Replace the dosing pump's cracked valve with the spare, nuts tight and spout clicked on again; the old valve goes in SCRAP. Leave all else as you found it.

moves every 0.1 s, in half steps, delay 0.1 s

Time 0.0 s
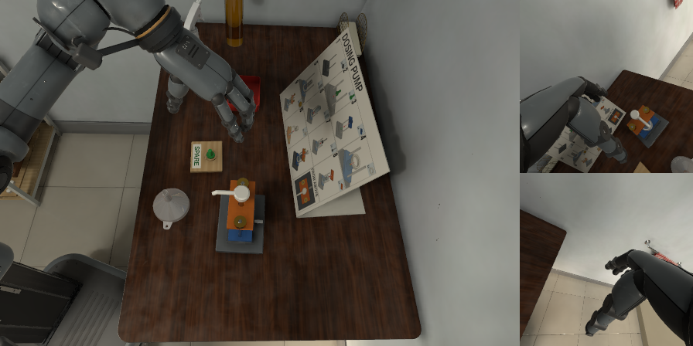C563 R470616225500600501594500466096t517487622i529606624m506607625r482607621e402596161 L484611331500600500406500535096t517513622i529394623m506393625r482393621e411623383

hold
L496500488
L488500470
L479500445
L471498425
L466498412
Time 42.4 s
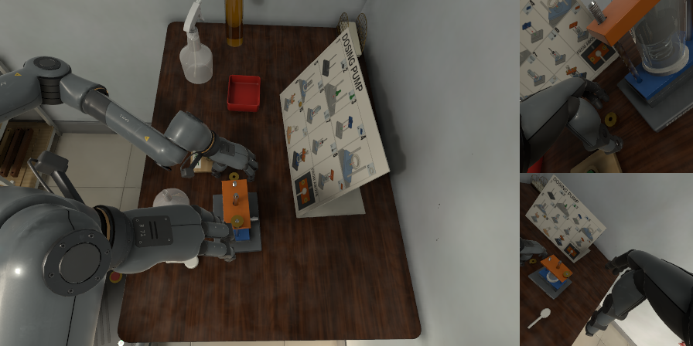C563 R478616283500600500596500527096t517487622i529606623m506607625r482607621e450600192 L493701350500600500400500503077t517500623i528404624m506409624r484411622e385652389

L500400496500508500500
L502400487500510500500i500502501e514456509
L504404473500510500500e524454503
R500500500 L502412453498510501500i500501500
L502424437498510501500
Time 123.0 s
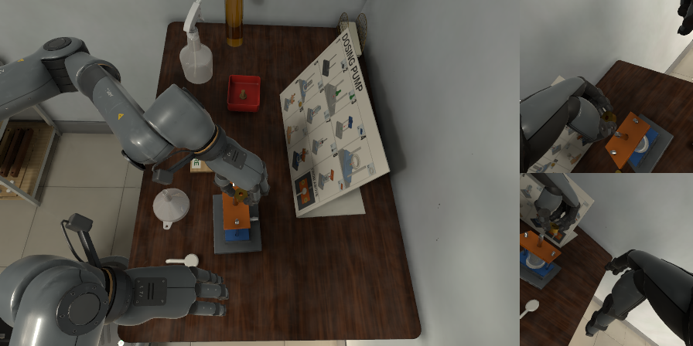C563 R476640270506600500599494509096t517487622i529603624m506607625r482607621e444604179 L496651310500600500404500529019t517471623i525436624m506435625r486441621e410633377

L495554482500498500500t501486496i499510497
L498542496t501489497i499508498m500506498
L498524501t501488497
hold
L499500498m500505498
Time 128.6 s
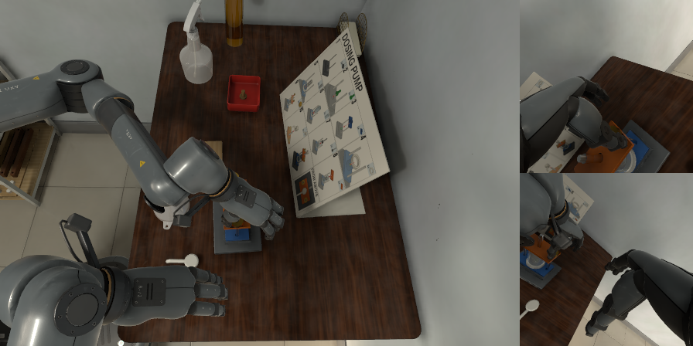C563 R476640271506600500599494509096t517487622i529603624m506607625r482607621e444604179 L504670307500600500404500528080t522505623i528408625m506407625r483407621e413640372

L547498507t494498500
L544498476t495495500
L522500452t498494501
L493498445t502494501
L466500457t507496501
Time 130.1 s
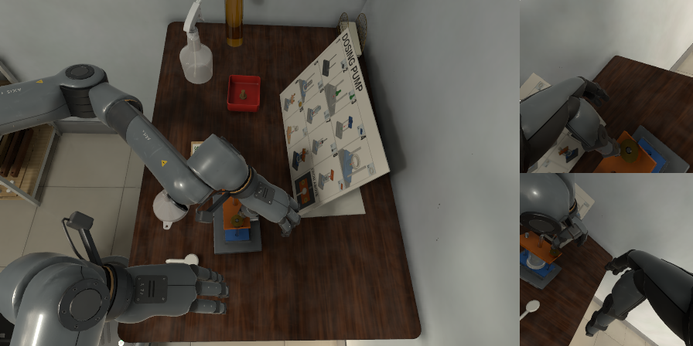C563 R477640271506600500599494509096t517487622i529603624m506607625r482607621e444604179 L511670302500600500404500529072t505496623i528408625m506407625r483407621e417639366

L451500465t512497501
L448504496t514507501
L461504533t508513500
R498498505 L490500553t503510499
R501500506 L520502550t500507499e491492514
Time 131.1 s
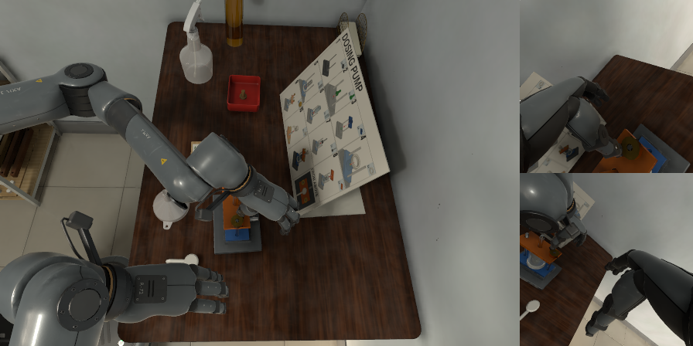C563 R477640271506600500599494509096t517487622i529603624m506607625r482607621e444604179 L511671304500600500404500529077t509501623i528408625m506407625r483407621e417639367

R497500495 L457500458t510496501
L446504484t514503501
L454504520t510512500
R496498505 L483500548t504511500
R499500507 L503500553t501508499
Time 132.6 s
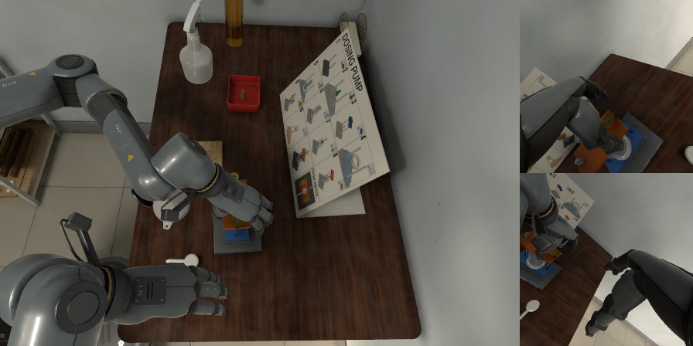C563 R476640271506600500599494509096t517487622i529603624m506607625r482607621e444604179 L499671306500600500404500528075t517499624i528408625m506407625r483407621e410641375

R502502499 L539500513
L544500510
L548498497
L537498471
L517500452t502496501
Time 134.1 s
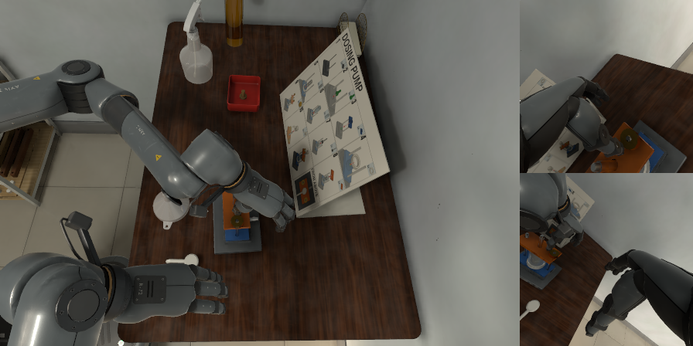C563 R476640271506600500599494509096t517487622i529603624m506607625r482607621e444604179 L510671306500600500404500528079t513503623i528408625m506407625r483407621e416639368

L488500448t503494501
R498500496 L459500458t508496501
L448504487t511503501
L453504523t507509500
R497498504 L479504550t503511499
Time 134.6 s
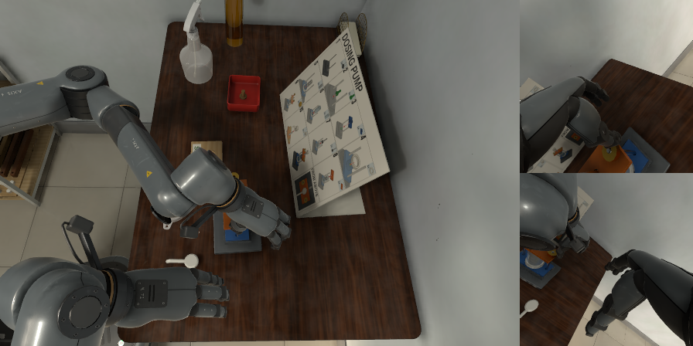C563 R476640270506600500599494509096t517487622i529603624m506607625r482607621e443604178 L503670300500600500404500529068t520493624i528408625m506407625r483407621e415641370

L500502555t498501499i500503500m500503500r500502500
R502500504 L479504532t494501500i499509500m500508500r501507500
L447506503i499512500m500512500r501511500e470502532
L453504493i499512500m500512500r501511500
L481500494t499495500i500499500m500499500r500505500
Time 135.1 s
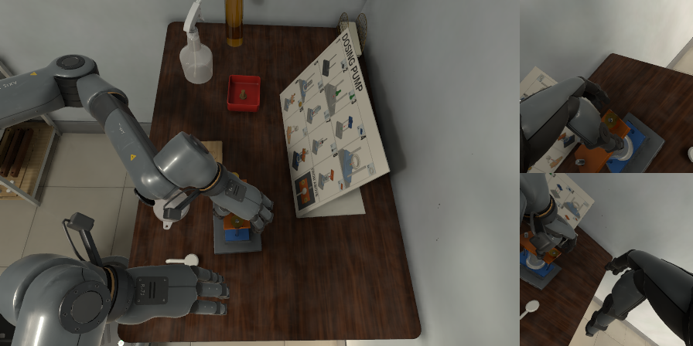C563 R476640271506600500599494509096t517487622i529603624m506607625r482607621e444604179 L495671307500600500404500528063t518498624i527420625m506418625r484417621e408641377

R499500498 L498500496t500486500i500501500m500498500r500503500
Lt499497500i500502500m500503500r500504500
Lt500496500m500505500
Lt499497500m500505500
Lt500497500m500503500
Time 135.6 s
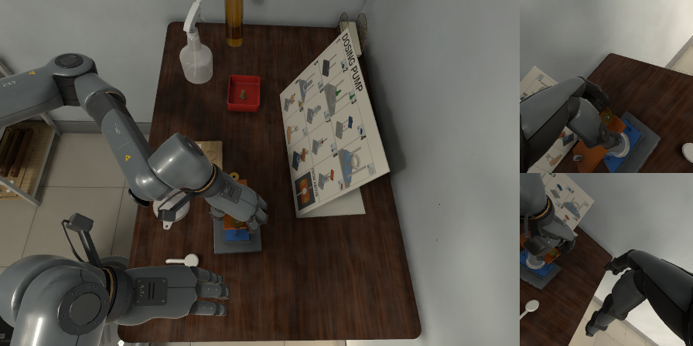C563 R476640271506600500599494509096t517487622i529603624m506607625r482607621e444604179 L495671306500600500404500528052t517490624i526422625m506421625r485423621e408641377

L499498498t500496500i500501500
Lt500496500m500501500
Lt500498500i500501500m500501500
Lt500492499i500505499m500503499
Lt500498500i500500499m500500499
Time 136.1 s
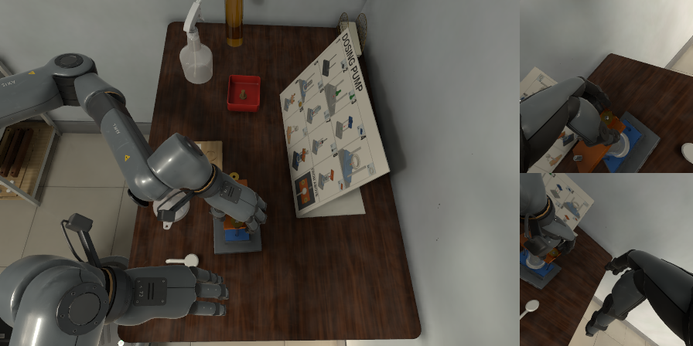C563 R476640270506600500599494509096t517487622i529603624m506607625r482607621e444604179 L495671306500600500404500528042t517483624i526425624m506424624r485423621e408641377

L500490500i500499500
L500470500m500499500
L498448501500498500500t500501500
L497434504500496500500
L499440519500494500500
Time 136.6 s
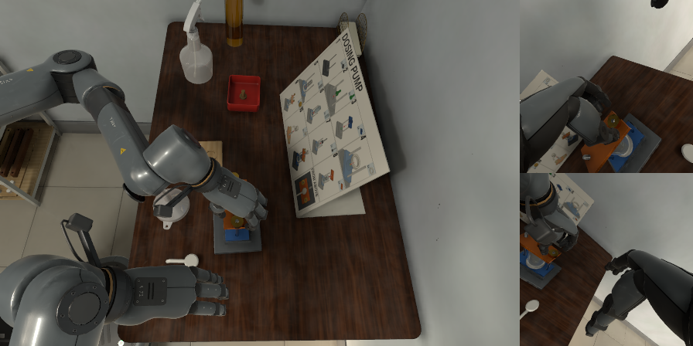C563 R476640270506600500599494509096t517487622i529603624m506607625r482607621e444604179 L495660307500600500404500526044t517484624i526423625m506423624r485423621e409637377

L498466542500492500500
L495490566500492500500
L495504587500492500500
L494508599500492500500
L492512602500492500500
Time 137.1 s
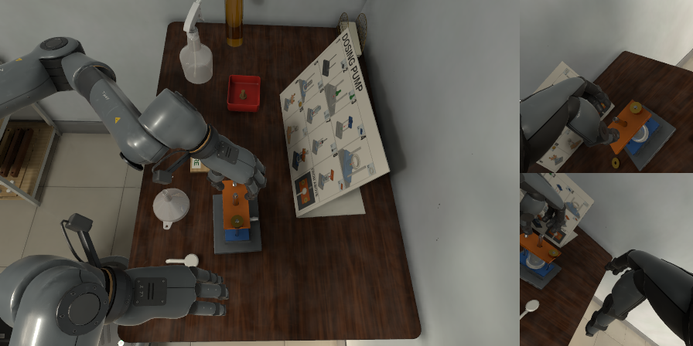C563 R476640271506600500599494509096t517487622i529603624m506607625r482607621e444604179 L494658325500600500402500519044t517484624i526423625m506423624r485423621e401636384

L492520600500492500500e448498535
L492532595501490502500e451496531
L495552583500488500500
L495574562500488500500
L497590540502490499500
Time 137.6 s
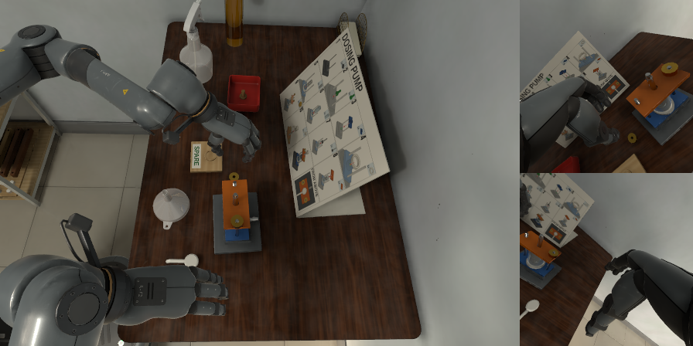C563 R476640271506600500599494509096t517487622i529603624m506607625r482607621e444604179 L493672349500600499400500509044t517484624i526423625m506423624r485423621e388638392

L499600519503490501500
L500600504501492502500
L500596500500492500500
L498578501502492499500
L498556501
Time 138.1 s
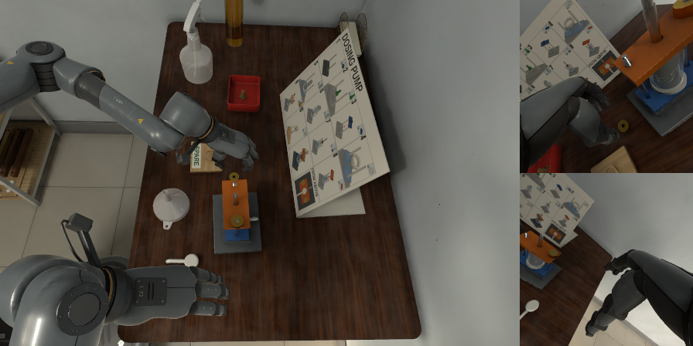C563 R476640270506600500599494509096t517487622i529603624m506607625r482607621e444604179 L493695350499600500400499502044t517484624i526423625m506423624r485423621e386648390

L499532498
hold
hold
hold
L500518500
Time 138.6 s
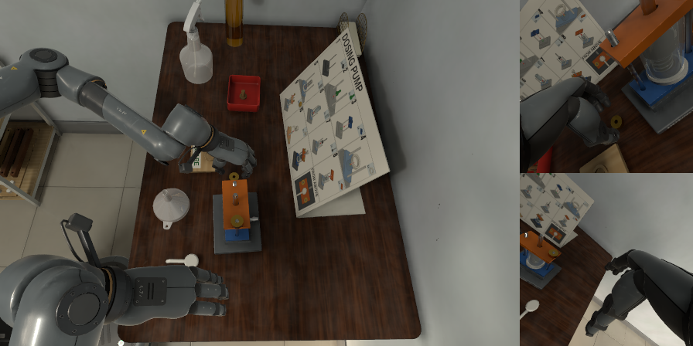C563 R476640270506600500599494509096t517487622i529603624m506607625r482607621e444604179 L492699350500600500400500502044t517484624i526423625m506423624r485423621e385650389

L499538498t500496499i500502500m500502500r500504499
L498544496t500491499i499508500m500508500r501509499
L499534498t500488500i499512500m500511500r501512500
L498520501t500489500i499512500m500511500r501512500
Lt500491500i499511500m500511500r501510500
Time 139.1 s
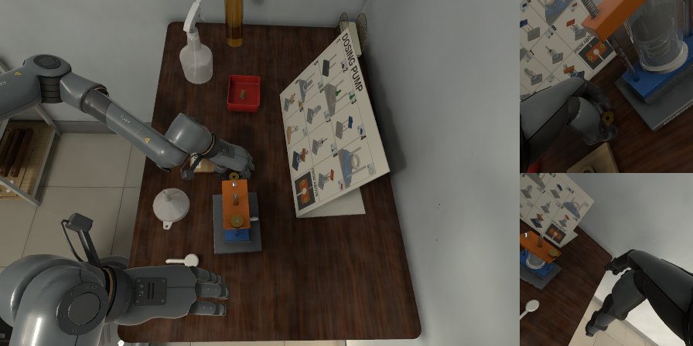C563 R476640270506600500599494509096t517487622i529603624m506607625r482607621e444604179 L492707350500600500400500501022t517473624i525434625m506434625r486436621e385654388

Lt500501500i500505500m500502500r500505500
Lt501497499i500502499
Lt501488496i500504497m500501498
Lt502479494i499508497m500503498
Lt502480494i499510497m500505498
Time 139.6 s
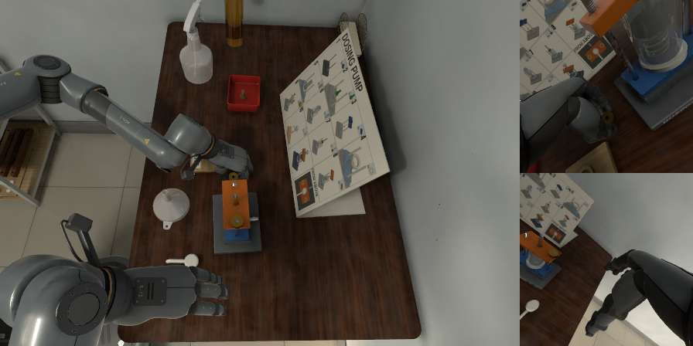C563 R476640270506600500599494509096t517487622i529603624m506607625r482607621e444604179 L492707350500600500400500501020t516470623i525435624m506434624r486439621e385654388

Li499511497m500507498r500501500
Li499512497
hold
L500498500
L500478500e503482505
L502452499500504500500
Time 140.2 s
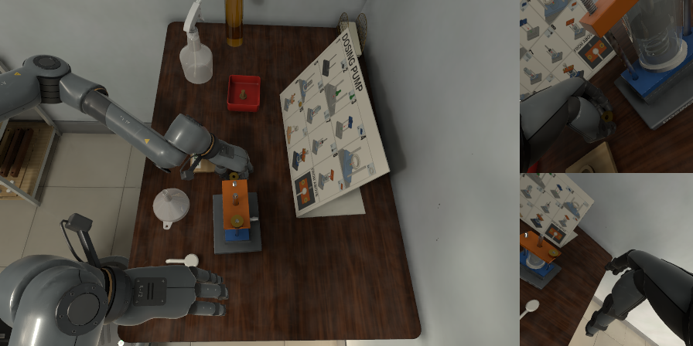C563 R476640270506600500599494509096t517487622i529603624m506607625r482607621e444604179 L492707350500600500400500501019t516470623i525435625m506434625r486440621e385653388

L502420499500508500500
L501400497500512500500
L502388495500514500500
L501388488498516501500
L503394471498518501500
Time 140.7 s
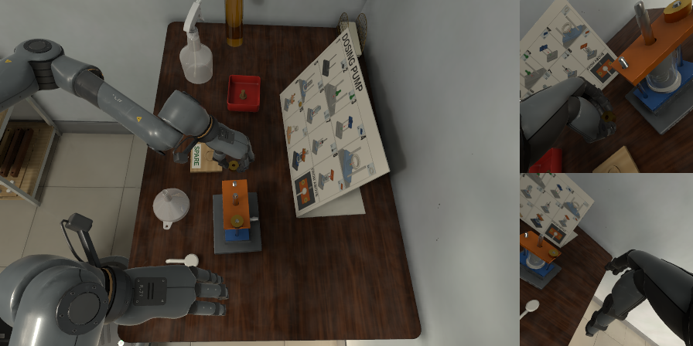C563 R476640271506600500599494509096t517487622i529603624m506607625r482607621e444604179 L492683349500600500401500511019t516470623i525435625m506434625r486440621e386642392

L506406451498518501500
L506424431500516500500e538472486
L507446421500514500500e542478482
L506466431500512500500
L502482453
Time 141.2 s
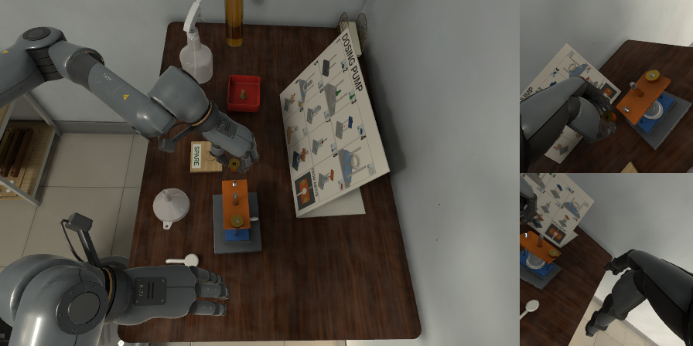C563 R476640270506600500599494509096t517487622i529603624m506607625r482607621e444604179 L493663334500600501403500526019t516470623i525435625m506434625r486440621e396635388

L501492477497502499500
hold
hold
hold
hold
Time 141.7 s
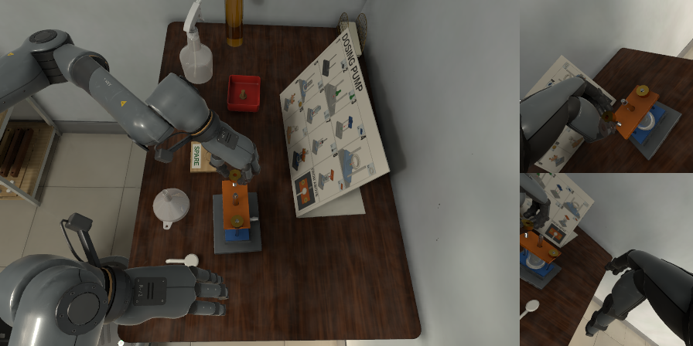C563 R476640271506600500599494509096t517487622i529603624m506607625r482607621e444604179 L494662329500600499404500528019t516470623i525435625m506434625r486440621e397635387

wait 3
L501500502
hold
L500500500
hold
L499502498
L497506499
L497510499
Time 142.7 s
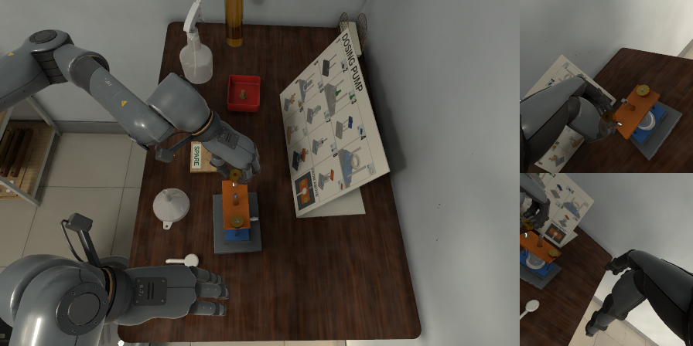C563 R476640270506600500599494509096t517487622i529603624m506607625r482607621e444604179 L494662329500600499404500528019t516470623i525435625m506434625r486440621e397636387

L498510501
L500510500
L499510498
L497510499
L498510501
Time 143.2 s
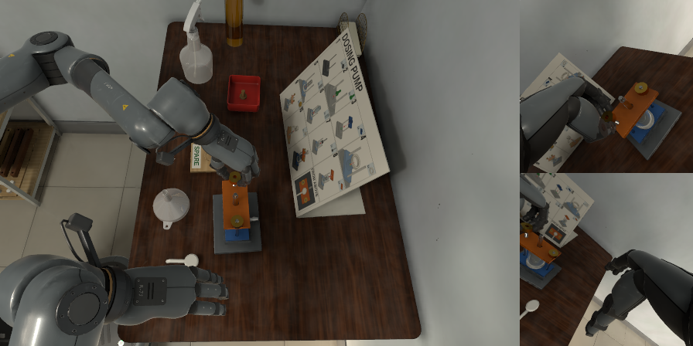C563 R476640270506600500599494509096t517487622i529603624m506607625r482607621e444604179 L493665329500600499404500528019t516470623i525435625m506434625r486440621e397637387

L498510501
L500510500
L500510500
L500508500
L500508500t504483495i499512496m500508497
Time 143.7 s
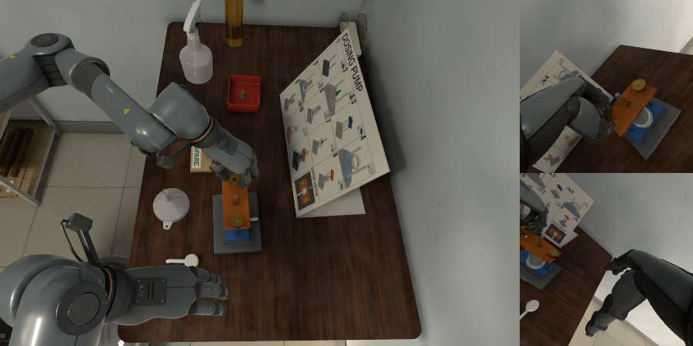C563 R476640270506600500599494509096t517487622i529603624m506607625r482607621e444604179 L493668329500600499404500528019t516470623i525435625m506434625r486440621e396638387

L500510500503500501500
L500508500
L498504501500500500500
hold
hold
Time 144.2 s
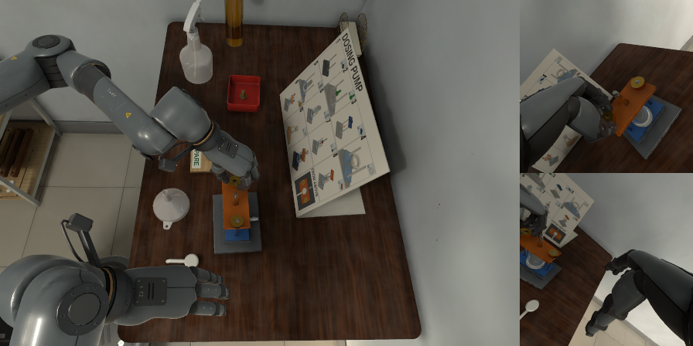C563 R476640270506600500599494509096t517487622i529603624m506607625r482607621e444604179 L493670329500600500404500528019t518471623i525435625m506435624r486440621e396639387

L497500499
L496500497t501487496i499509497m500505498
Lt500496499i500503499m500502499
Lt500501500i500499500m500499500r500499500
Lt501501500i500499500m500499500r500498500
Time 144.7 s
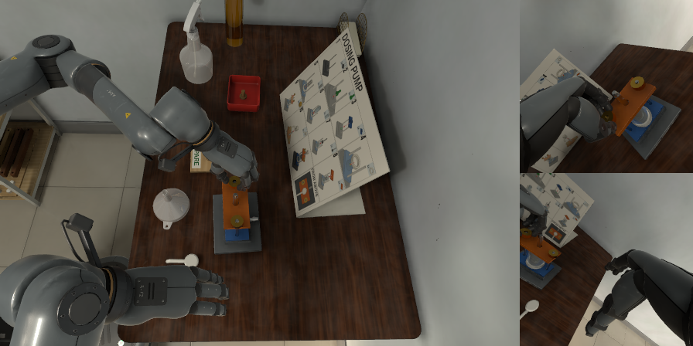C563 R476640271506600500599494509096t517487622i529603624m506607625r482607621e444604179 L493670329500600500404500528021t517471623i525434625m506434624r486440621e396639387

Lt501502500i500499500m500499500r500497500
Lt500503500i500498500m500498500r500497500
Lt500506500i501494500m500495500r499493500
Lt499511500i501488499m500489499r499484500
L498498501t499515500i501485499m500483499r499485500
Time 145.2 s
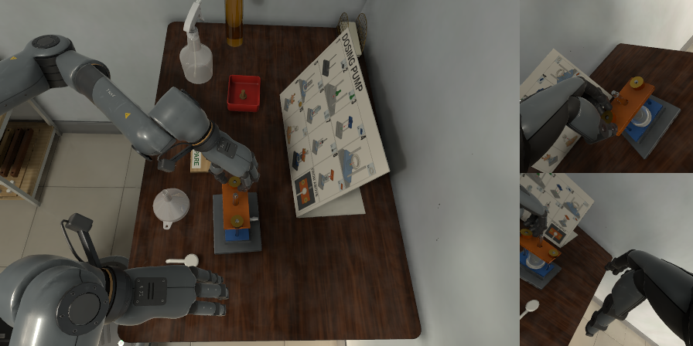C563 R476640271506600500599494509096t517487622i529603624m506607625r482607621e444604179 L493670329500600500404500528030t518476623i526430625m506429625r486434621e396639387

Lt499518500i502483500m500482500r498481500
Lt500517500i501485500m500486500r498483500
hold
hold
Lt500502500i500499500
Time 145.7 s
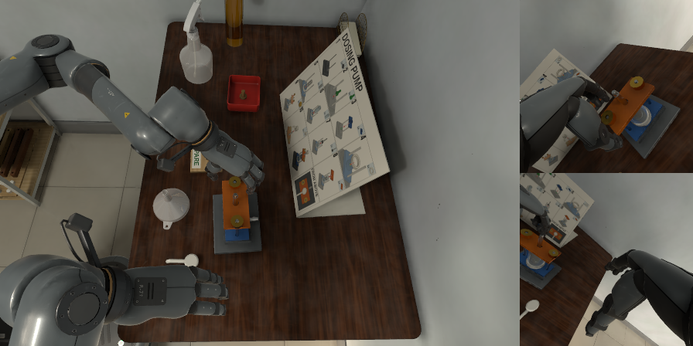C563 R476640271506600500599494509096t517487622i529603624m506607625r482607621e444604179 L493669329500600500404500528073t517498623i528408624m506408624r483409621e396639387

hold
hold
L504500498
L521504489
L538508482
L539506497
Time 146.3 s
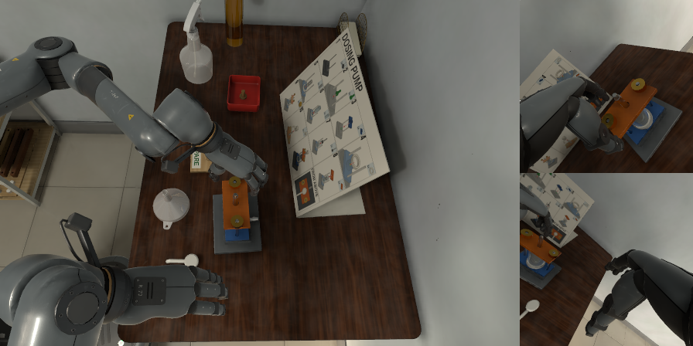C563 R476640270506600500599494509096t517487622i529603624m506607625r482607621e444604179 L498671327500600500404500528075t517499623i528408624m506408624r483408621e400640385

L533502519
L535498527
L542498518
L544498492
L537500467t500496501
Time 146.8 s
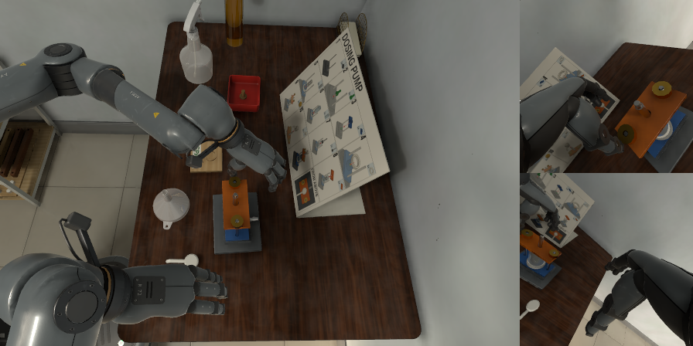C563 R476640271506600500599494509096t517487622i529603624m506607625r482607621e444604179 L508670330500600500404500528077t514501623i528408624m506408624r483408621e406639380

L510500451t502496501
L482500450
L457502466t509499501
L447504495t508505500
L459502529t504509499e462494534
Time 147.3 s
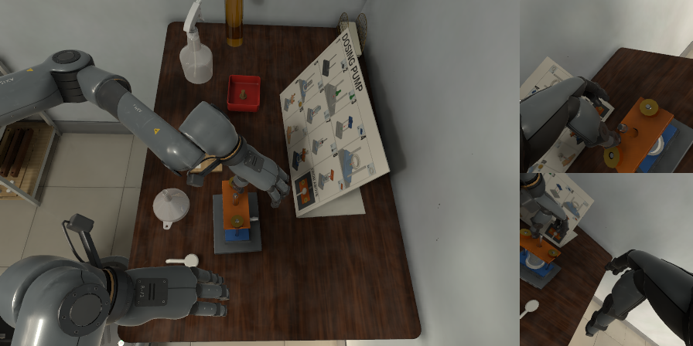C563 R476640270506600500599494509096t517487622i529603624m506607625r482607621e443604179 L503670322500600500404500528067t520491624i528408624m506408624r483408621e406640380

L479500550t500510499e468490529
R500500504 L509500550t497508499
L534500538t494504499
L546500505t495499500
R503502496 L540500474t497497500
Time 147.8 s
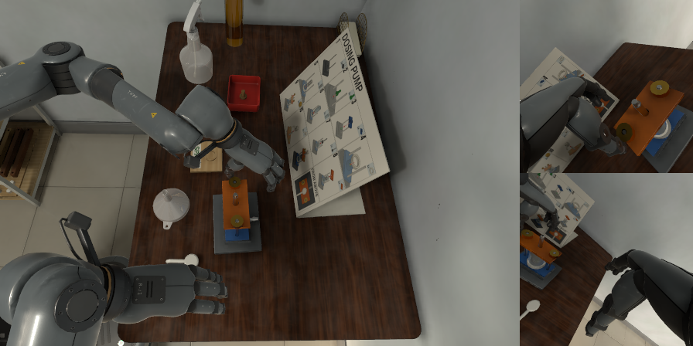C563 R476640271506600500599494509096t517487622i529603624m506607625r482607621e444604179 L507671331500600500404500528080t517504623i528408624m506408624r483408621e405639381

R500500496 L518500454t498496501
L492500447t502495501
L466500457t506497501
L448502476t512502501
L450504513t511510500
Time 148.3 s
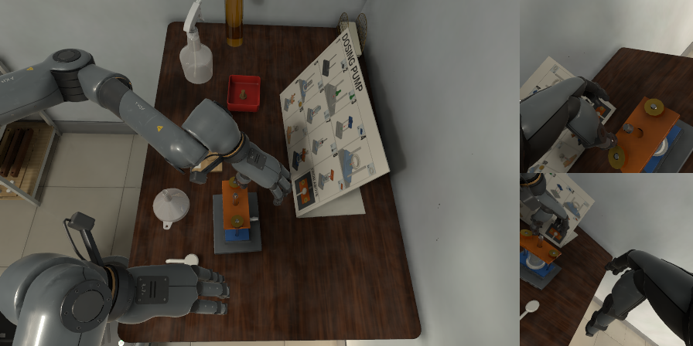C563 R477640270506600500599494509096t517487622i529603624m506607625r482607621e444604179 L505670322500600500404500529062t515486624i528408624m506408624r483408621e407639379

L465504544t506515500
L497502554t501514499
R501500506 L526502547t496510499
L544500517t495503499
L544500485t495498500
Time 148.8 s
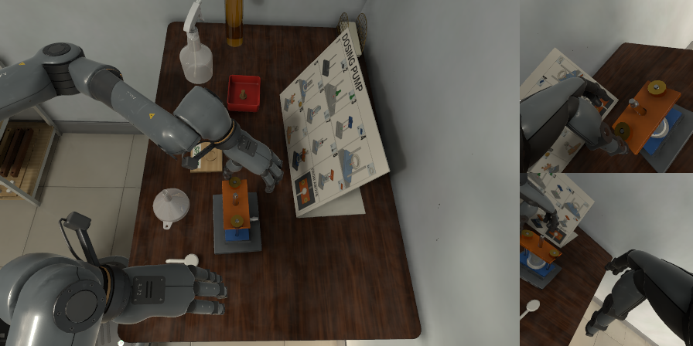C563 R476640271506600500599494509096t517487622i529603624m506607625r482607621e444604179 L506671331500600500404500528083t520507623i528408624m506408624r483408621e404639381

R500500496 L526500459t497495500
L503500446t500493501e518498483
R498500496 L473500451t505494501
L451500465t511497502
R497498495 L447502490t515501502
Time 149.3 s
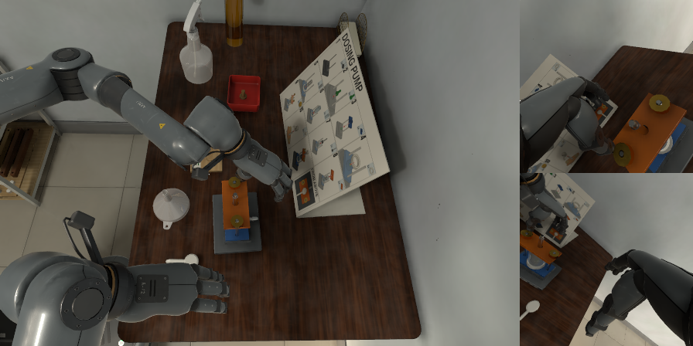C563 R477640271506600500599494509096t517487622i529603624m506607625r482607621e444604179 L506670324500600500404500529067t505491622i528408624m506408624r483408621e406639379

L457504517t516507501
L485504544t511513500
L513506554t505518499
R499500510 L531506540t498521499
R499500510 L539506518t491522498
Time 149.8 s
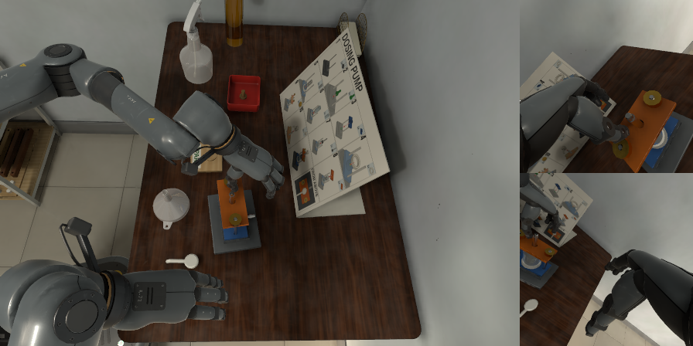C563 R476640270506600500599494509096t517487622i529603624m506607625r482607621e443604178 L506670329500600499404500528065t532489624i528408624m506408624r483408621e405639381

L526506486t490522497
L506502460t491516497
R498498496 L480500454t491510497
R499498494 L459500466t492507498
L451502497t494506498
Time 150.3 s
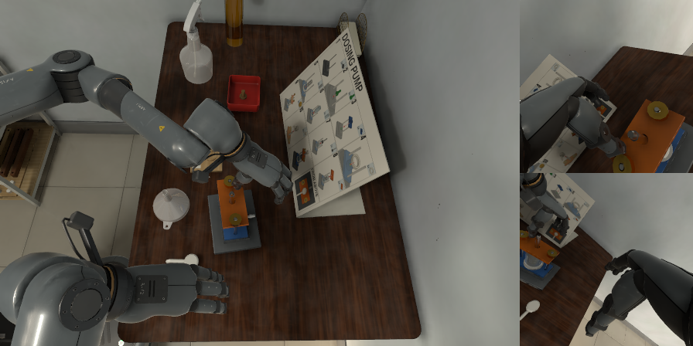C563 R477640271506600500599494509096t517487622i529603624m506607625r482607621e444604179 L506671322500600500404500528078t518502623i528408624m506408624r483408621e407640378

L456502528t495507498e463494533
L481500549t494505498e471490527
L499502557t492503498
L479504536t491494500
L447510503t495491501
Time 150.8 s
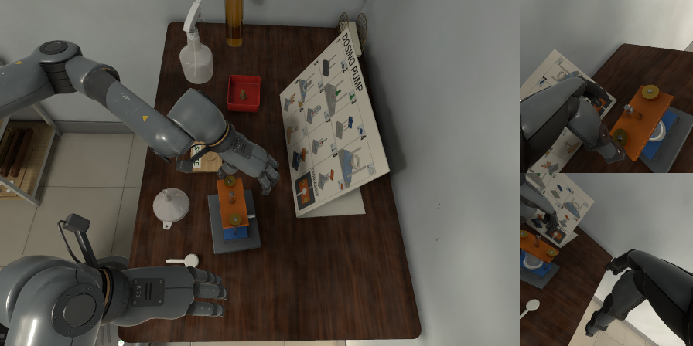C563 R476640271506600500599494509096t517487622i529603624m506607625r482607621e444604179 L499671331500600500404500527084t513508621i528408624m506408624r483408621e400639385

L451502490t503492502
Lt505494502
hold
hold
L502502499
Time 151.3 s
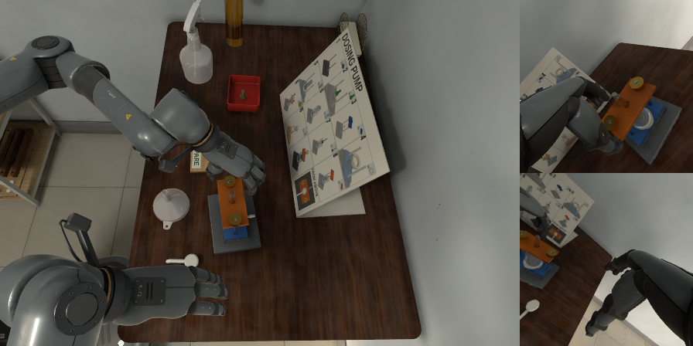C563 R477640271506600500599494509096t517487622i529603624m506607625r482607621e444604179 L494671329500600500404500528075t516499623i528408624m506408624r483408621e396640387

L498500501
L498490501
L500474500
L500464500
L500466500
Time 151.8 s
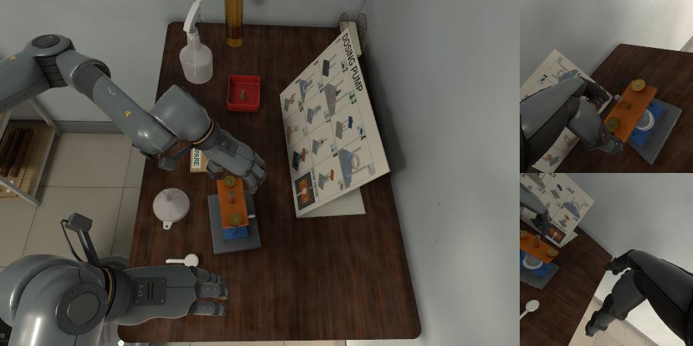C563 R476640270506600500599494509096t517487622i529603624m506607625r482607621e444604179 L493667329500600500404500528075t517499623i528408624m506408624r483408621e397638387

L500474500
L500488500
hold
hold
L499500498
Le502528492
